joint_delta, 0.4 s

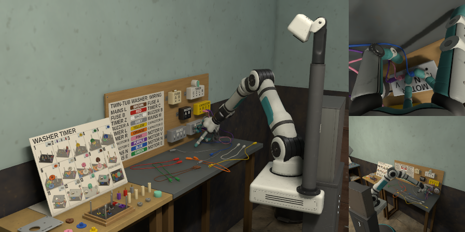R joints 45 36 91 65 21 -95, 651 -466 48, 69 -22 -69, 70 -1 71, 36, tips 0 -27 132, 111 -36 131, 11 24 132, -11 23 131, -110 -36 132. Torso joints 528. Base. Camera -269 1810 721, 42 -88 -22, -90 -43 0

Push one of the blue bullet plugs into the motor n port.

R501499502509499490521t500498500i503499497m488520497r512520497l497499497 B500500500
